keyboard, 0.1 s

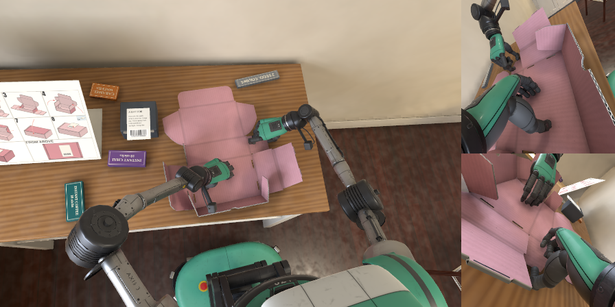R 251 1103 422, -15 99 -2, -96 -15 -22, 30, tips 16 16 107, 16 77 108, 6 43 74, -10 40 66, -21 39 59. L 93 1088 266, 0 100 1, -85 1 -52, 65, tips 16 -4 124, 21 -84 125, 4 -84 124, -12 -86 122, -28 -88 109. Base. Camera 1105, 12 94 32, 99 -13 0

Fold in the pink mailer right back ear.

R> a2 x1 L> x4
